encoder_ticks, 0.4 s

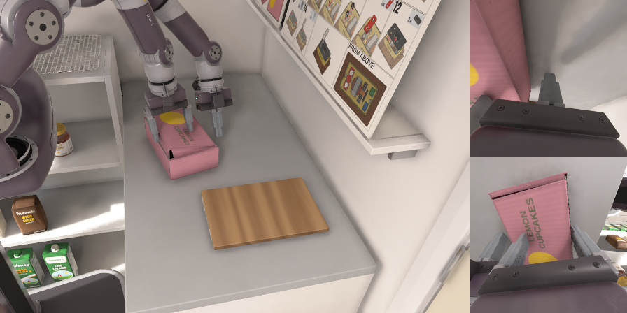R joints -31 49 -3 110 -16 22 -47, 424 5 86, 9 -6 -99, -99 -6 -9, 85. L joints -10 68 0 73 35 40 -108, 561 21 39, 0 -38 -93, 100 0 0, 0. Torso joints 807. Base. Camera 223 -825 683, 33 71 -63, 92 -40 4
1691,2600,2016,3300,1871,2303,1509,85,1939,2826,2048,2874,2447,2509,821,0,807,0,0,2048

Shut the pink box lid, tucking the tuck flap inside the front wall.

1692,2604,2017,3297,1865,2297,1509,81,1940,2827,2048,2873,2446,2510,822,0,807,0,0,2048
